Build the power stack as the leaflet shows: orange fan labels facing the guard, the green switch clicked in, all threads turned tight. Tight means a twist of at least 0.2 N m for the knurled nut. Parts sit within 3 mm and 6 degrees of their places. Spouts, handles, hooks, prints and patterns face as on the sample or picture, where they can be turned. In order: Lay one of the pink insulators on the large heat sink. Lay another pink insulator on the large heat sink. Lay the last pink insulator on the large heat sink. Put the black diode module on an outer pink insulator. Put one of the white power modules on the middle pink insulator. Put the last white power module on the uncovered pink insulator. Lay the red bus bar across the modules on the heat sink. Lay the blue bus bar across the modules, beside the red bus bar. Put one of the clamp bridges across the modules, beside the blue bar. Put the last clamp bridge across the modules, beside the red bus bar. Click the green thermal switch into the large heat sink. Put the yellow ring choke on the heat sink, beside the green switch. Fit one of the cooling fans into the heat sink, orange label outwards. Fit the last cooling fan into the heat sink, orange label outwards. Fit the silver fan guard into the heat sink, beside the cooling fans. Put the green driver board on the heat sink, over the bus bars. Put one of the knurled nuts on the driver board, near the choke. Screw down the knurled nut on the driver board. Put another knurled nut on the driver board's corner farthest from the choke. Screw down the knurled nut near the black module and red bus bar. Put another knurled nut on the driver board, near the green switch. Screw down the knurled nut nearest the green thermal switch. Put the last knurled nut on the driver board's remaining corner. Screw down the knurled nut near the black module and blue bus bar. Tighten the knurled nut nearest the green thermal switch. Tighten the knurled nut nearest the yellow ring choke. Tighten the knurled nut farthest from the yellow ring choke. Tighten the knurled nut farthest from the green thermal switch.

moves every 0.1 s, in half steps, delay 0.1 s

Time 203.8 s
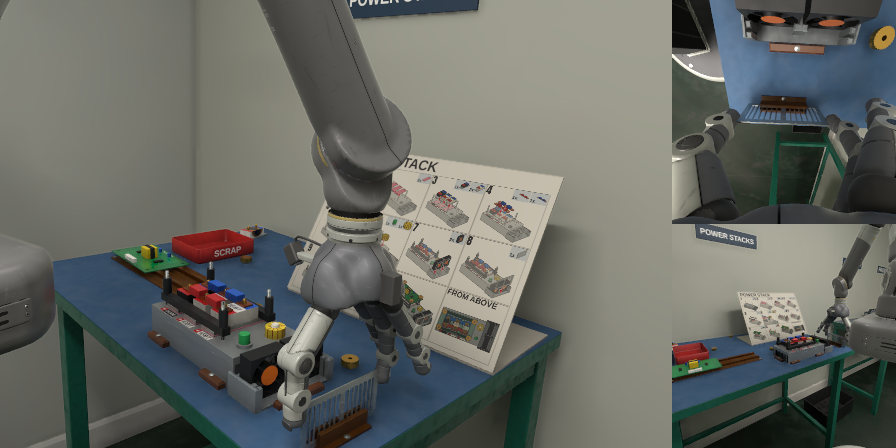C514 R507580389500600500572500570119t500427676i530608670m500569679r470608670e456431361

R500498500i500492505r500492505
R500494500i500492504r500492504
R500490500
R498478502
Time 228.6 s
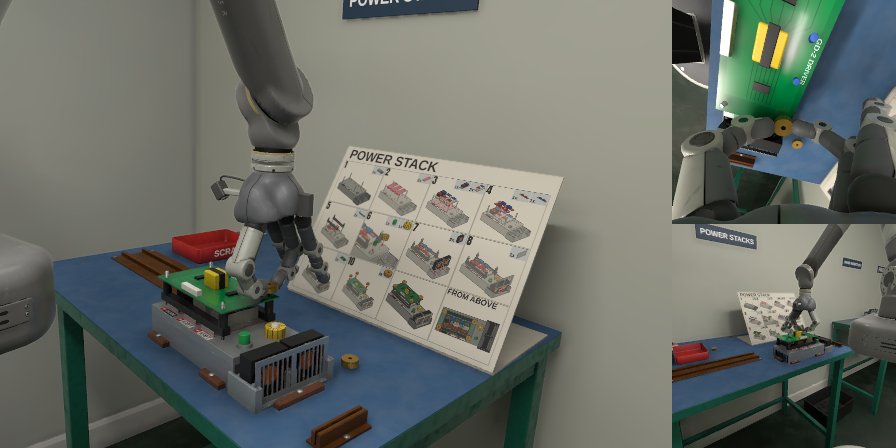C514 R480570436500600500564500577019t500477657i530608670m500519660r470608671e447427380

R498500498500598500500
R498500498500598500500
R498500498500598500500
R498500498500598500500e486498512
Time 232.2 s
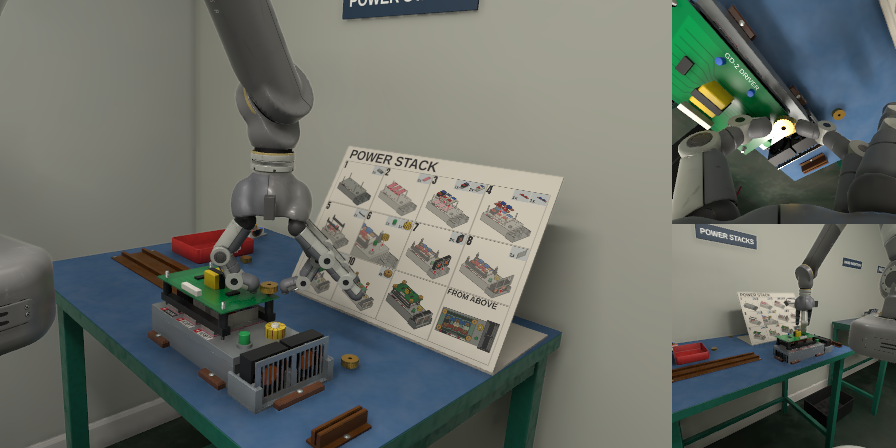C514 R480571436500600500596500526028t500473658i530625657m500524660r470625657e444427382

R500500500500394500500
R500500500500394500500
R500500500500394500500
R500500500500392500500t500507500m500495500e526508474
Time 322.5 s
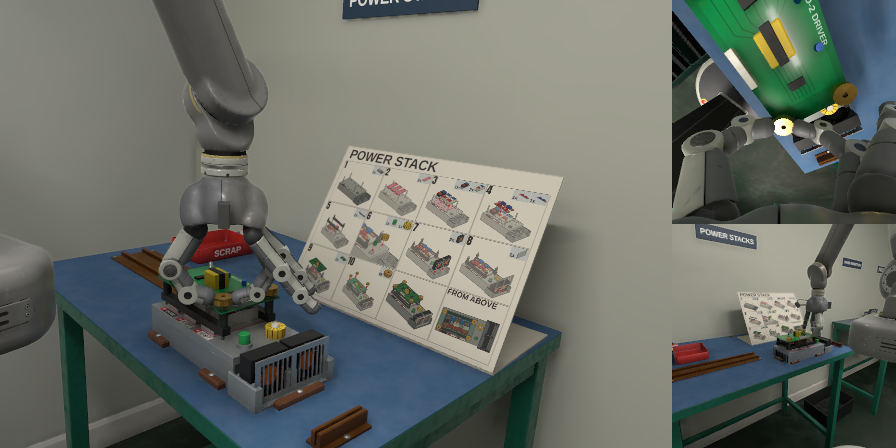C514 R465571422500600500598500518019t500477657i530618662m500520659r470614666e429420379

R498498500500556500500i500492505r500496503
R500498500500588500500i500492505r500498501
R500498500502598500500i500492505
R500498500502598500500i500493504r500497502
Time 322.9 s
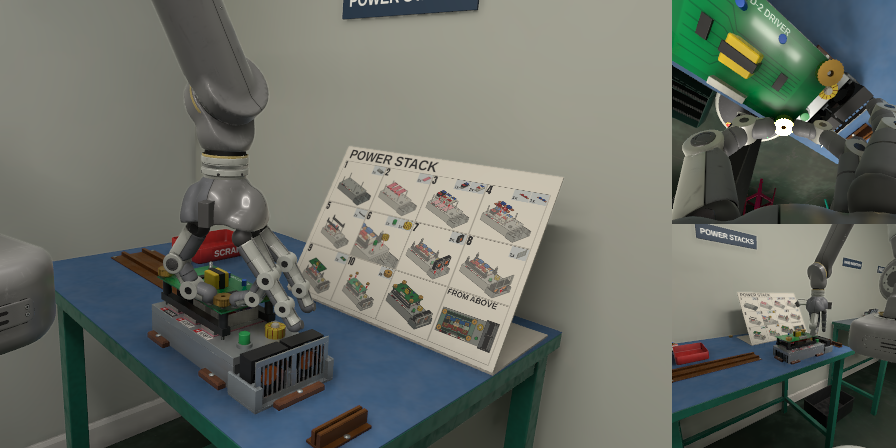C514 R465571422500600500592500461018t500478657i530609668m500519659r470609669e428420381

R500498500500598500500i500494504r500495503
R500500500498598500500i500494504e496500502
R500498500500598500500
R500498500500598500500i500494504r500497501
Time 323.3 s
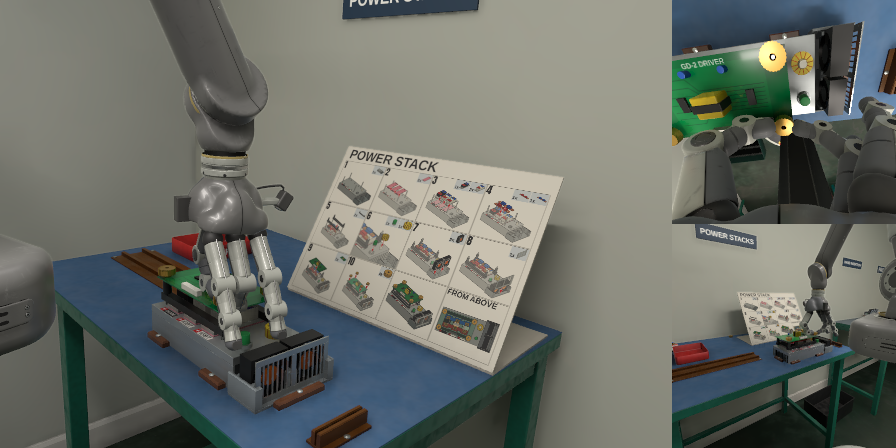C514 R465571422500600500539500408018t500478657i530602672m500519659r470604672e426420381

R500500500500600500500i500493504r500497501
R500498500500600500500t500505497i500495503m500491496r500498501
R500498500500598500500t500502499i500500499m500496499r500501500
R500500500500596500500t500499500i500504497m500501500r500502499
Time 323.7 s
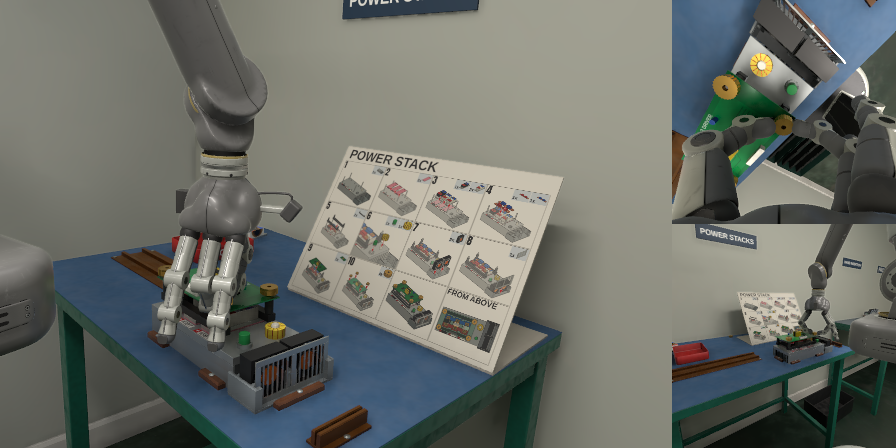C514 R465571422500600500463500407019t500477657i530596676m500520660r470602673e424420383

R502498500500538500500t500498500m500502500
R500498500500454500500t500497500m500503500
R500500498500410500500t500497500m500503500
R500500498500402500500t500497500i500501500
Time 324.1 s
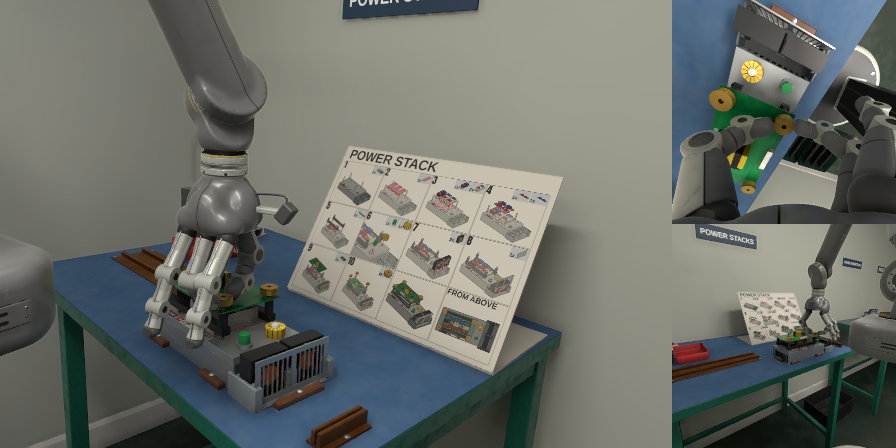C514 R465570422500600500478500402025t500475658i530600673m500523660r470603672e424420383

R500500500500402500500m500501499
R500500500500400500500
R500500500500400500500i500511494m500501500r500510494e512500490
R500500500500402500500i500515491r500516490
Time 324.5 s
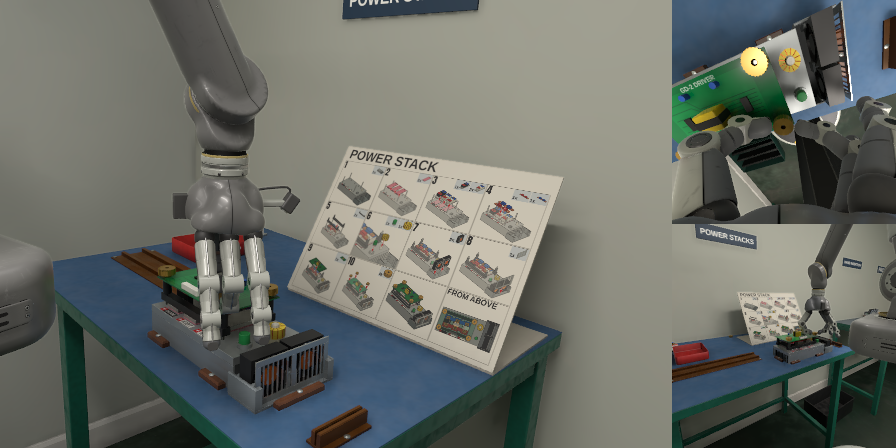C514 R465570422500600500553500415027t500473657i530604672m500524659r470605671e426420382

R500500500500402500500i500516489r500515490
R500500500500402500500i500513490r500509492
R500500500500402500500t500506500i500510492m500494500r500508493
R500500500500400500500t500501500m500499500
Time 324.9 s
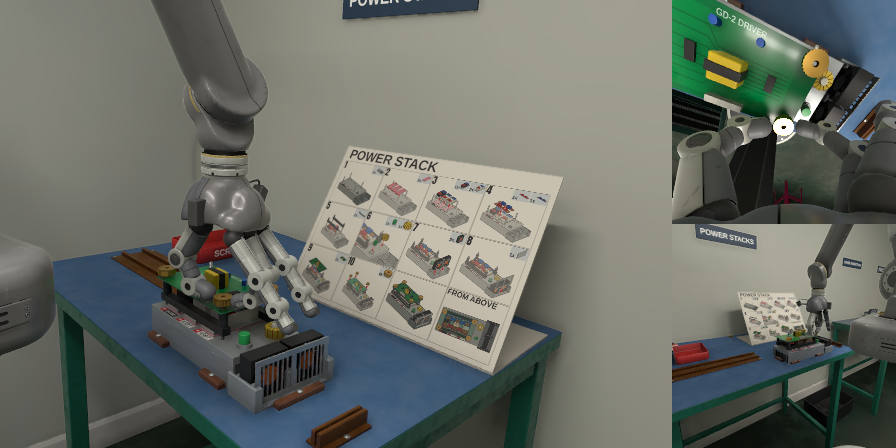C514 R465571422500600500597500476027t500473658i530622659m500524660r470621660e428420380

R500500500500412500500t500503499i500501500m500496498r500502499
R500500500500450502500t500504498i500494505m500493496r500495505
Rt500507497i500492506m500489495r500492507
Ri500490508r500490508
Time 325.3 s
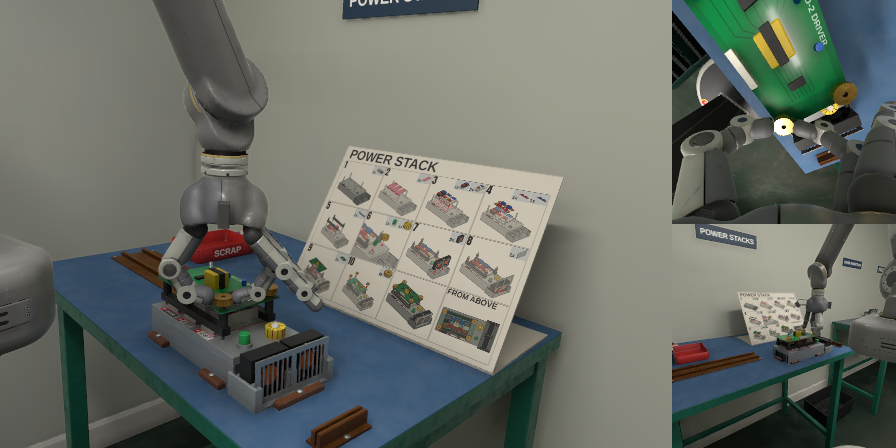C514 R465571422499600500598501518020t500477657i530617664m500520658r470620661e429421379

Rt500506498i500494505r500492506
R498500500500514500500t500506498i500497502m500491497r500492506
R500500500500552500500t500506498i500498501r500493505
R500500500500584498500t500506498i500498501m500490496r500494504
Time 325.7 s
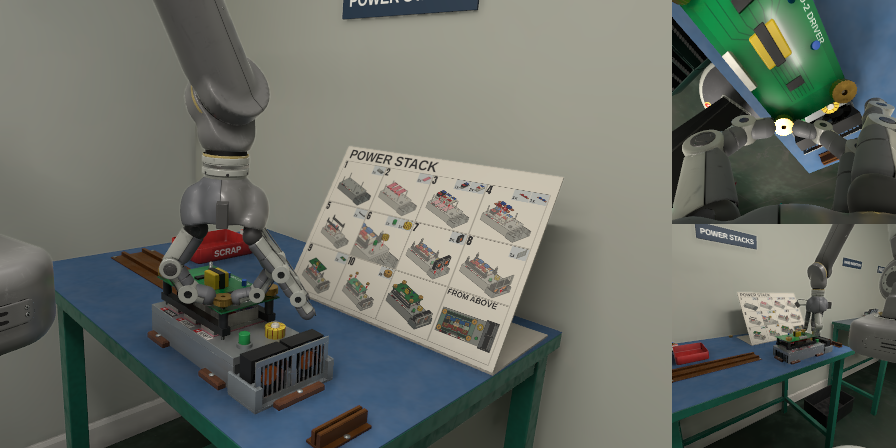C514 R465571422499600500600501499019t500478657i530609669m500520659r470611669e429420380

R500500500500596498500i500496503r500498502e494498502
R500500500500600500500i500495503r500498501
R500500500500600500500
R500500500500598500500i500499500r500499500
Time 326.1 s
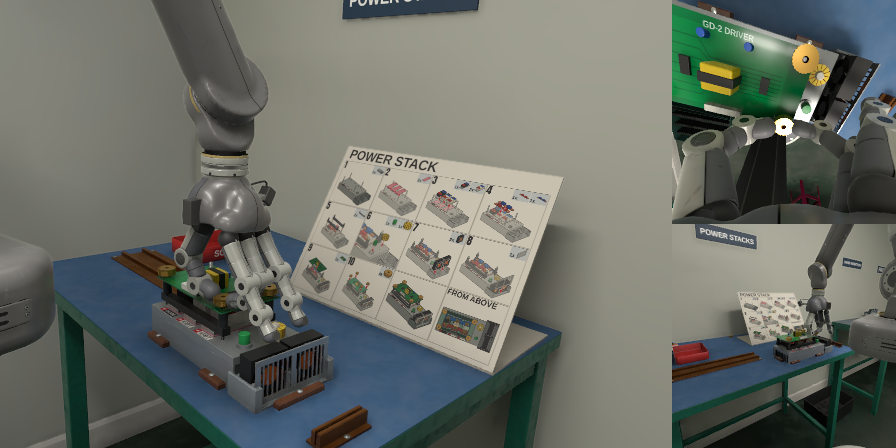C514 R465571422500600500572500430018t500478657i530604673m500520659r470604673e427420381

R500500500500598500500i500499501r500504498
R500500500500600500500i500497501
R500500500500598500500i500497501
R500500500500598500500i500501499
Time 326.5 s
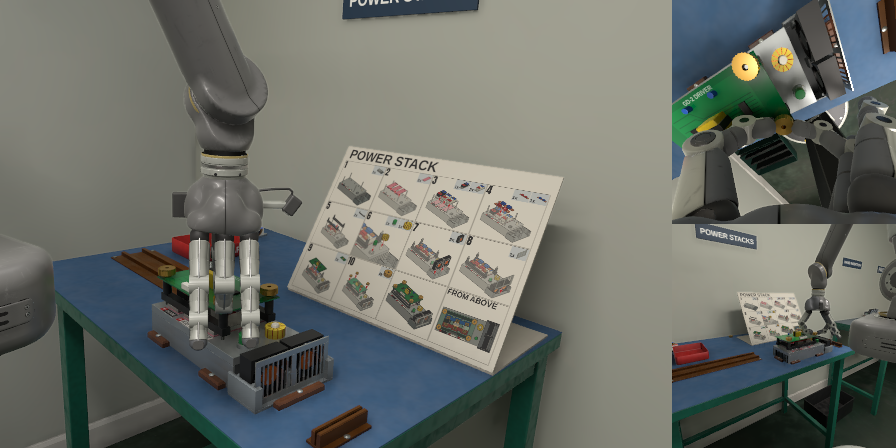C514 R465571422500600501503501400018t500478657i530601674m500520659r470607671e425420383

R500500500498598500500t500503499m500496498r500499500
R500500500498598500500t500499500i500501500m500501500r500498502
R500500500500544500500t500498500i500500501m500502500
R500500498500462500500t500497500m500502500r500499501
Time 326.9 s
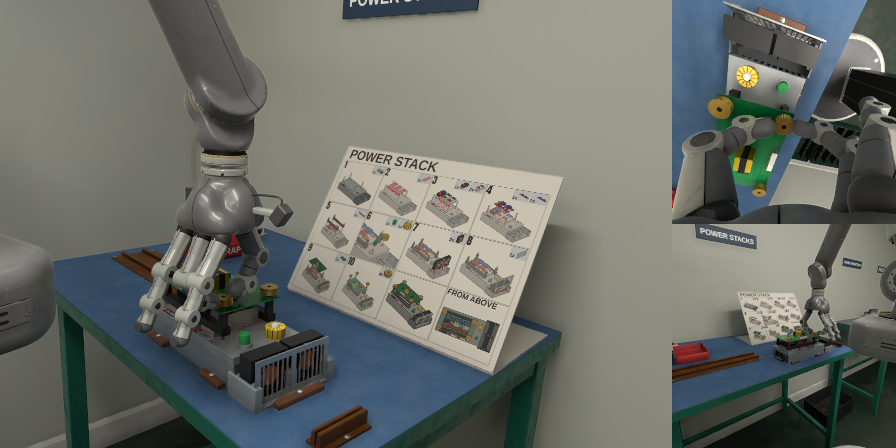C514 R465570423500600500446500416021t500477657i530604673m500521659r470606672e424420384

R502500498500414500500t500497500m500502500
R500500500500400500500
R500500500500400500500t500498500e512500488
R500500500500402500500t500499500
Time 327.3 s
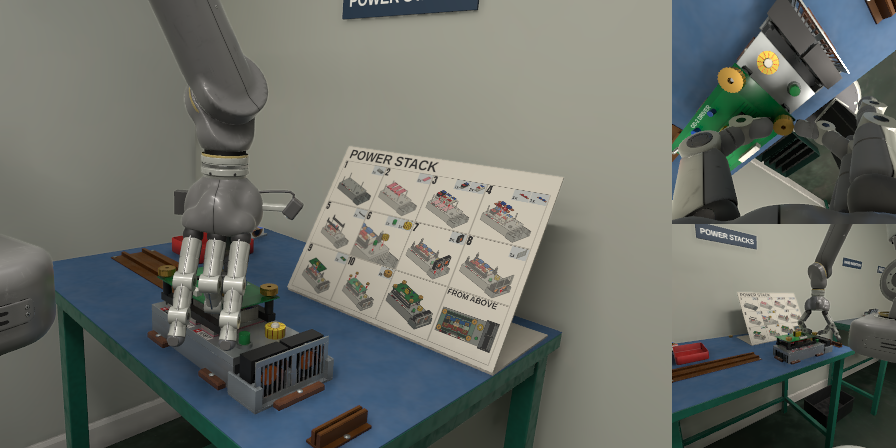C514 R465571422500600500515500401026t500474657i530604673m500523659r470605672e426420382

R500500500502402500500i500508494m500501500r500508494
R500500500502402500500i500512491r500514490
R500500500500402500500i500510493r500514489
R500500500500402500500i500513490r500511491
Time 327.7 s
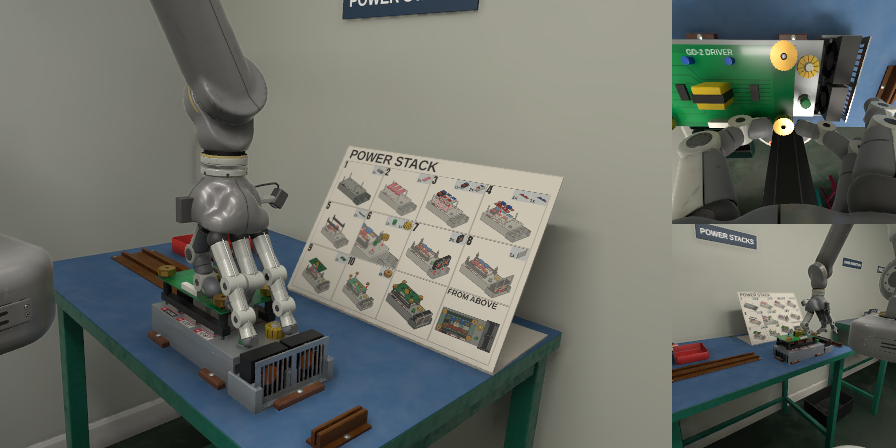C514 R465571422500600500579500439027t500473657i530613666m500524659r470618663e427420381

R500500500500400500500t500505501i500512491m500496501r500507494
R500500500500400500500m500491501
R500500500500408500500m500495500
R500500500500446500500t500500499m500498498
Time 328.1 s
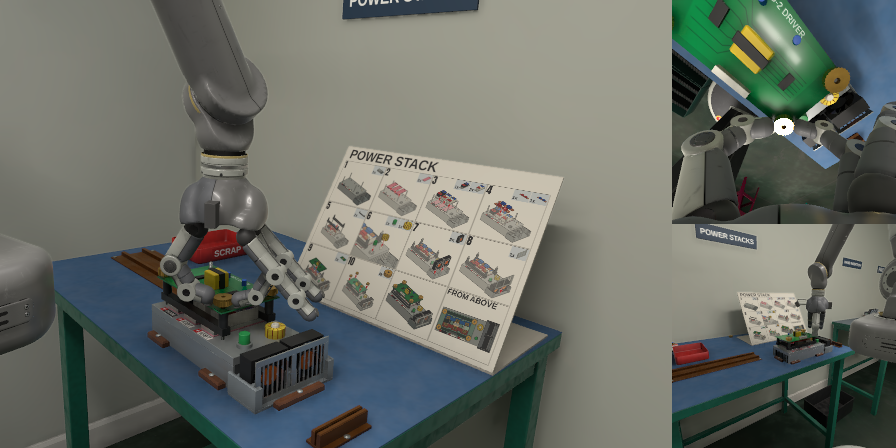C514 R465570422500600500599500510021t500476658i530624658m500521661r470623658e429420379

R500502500500484500500t500503498i500498501m500495496r500498501
Rt500506496i500494505m500490494r500494505
R500500500i500492507m500489495r500493506
R500498500500510500500t500507497i500493505m500489495r500492506
